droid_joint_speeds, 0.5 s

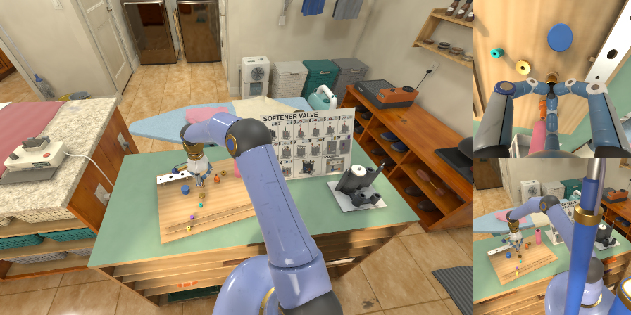R joints -12 52 18 77 -18 54 38, 577 220 51, -1 0 -100, 100 -8 -1, 7, tips 0 -13 132, 9 6 133, -10 6 132. Torso joints 574. Base. Camera 20 141 750, 69 -9 -72, -13 -99 0

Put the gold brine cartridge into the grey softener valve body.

[0.15, -0.22, 0.02, 0.17, 0.05, 0.05, -0.12, 1.00, 0.000, 0.000, 0.001, 0.000, 0.000, 0.000, -0.001, 0.000, 0.002, 0.000, 0.000, 0.000, 0.000]
